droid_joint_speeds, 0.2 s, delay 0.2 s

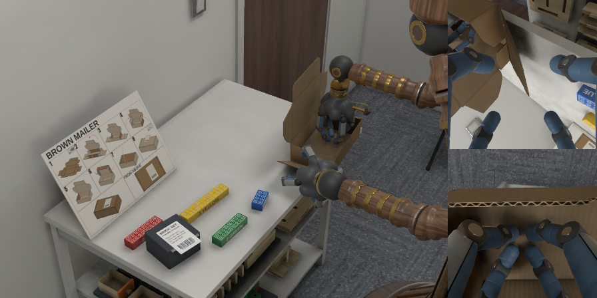R joints -13 10 -1 81 0 -91 -49, 599 -110 21, 0 0 -100, 45 89 0, 20, tips 0 -20 179, 20 -1 179, -1 19 179, -20 0 179. L joints -16 -39 19 116 62 -39 -57, 436 210 121, 70 -47 -54, -51 20 -83, 100, tips 0 59 179, 60 0 179, 0 -60 179, -59 0 179. Torso joints 549. Base. Camera -609 1475 1445, 60 -53 -60, -67 -75 -1

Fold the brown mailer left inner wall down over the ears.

[0.00, 0.00, 0.00, 0.00, 0.00, 0.00, 0.00, 0.87, 0.000, 0.000, 0.000, 0.000, 0.000, 0.000, 0.000, 0.000, 0.000, 0.000, 0.000, 0.000, -0.11, 0.28, 0.32, -0.15, -0.14, -0.76, 0.63, 0.49, 0.000, 0.000, 0.000, 0.000, 0.000, 0.000, 0.000, 0.000, 0.000, 0.000, 0.000, 0.000, 0.000, 0.000, 0.000, 0.00]
